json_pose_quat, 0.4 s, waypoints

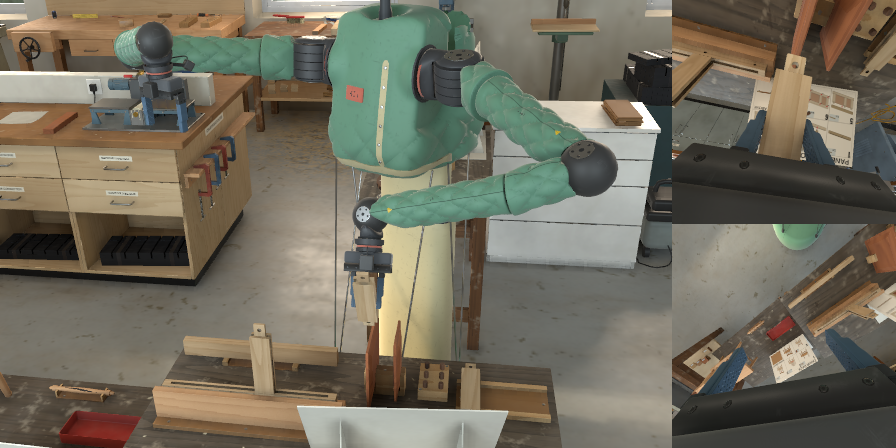R 641 -297 675, 0 0 -100, 0 100 0, 110. L 607 274 311, 44 21 -87, -42 91 0, 48. Base. Camera 1814 1067 1231, -73 -53 -44, -57 82 -4
{"right": {"position": [0.641, -0.297, 0.675], "rotation": [0.001, 0.000, -1.000, 0.001], "gripper": 0.110}, "left": {"position": [0.607, 0.274, 0.311], "rotation": [0.246, -0.210, 0.945, 0.054], "gripper": 0.048}, "base": [0.000, 0.000, 0.000]}

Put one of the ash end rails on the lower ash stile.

{"right": {"position": [0.641, -0.299, 0.675]}, "left": {"position": [0.701, 0.207, 0.216], "rotation": [0.449, -0.192, 0.867, 0.099], "gripper": 0.038}}
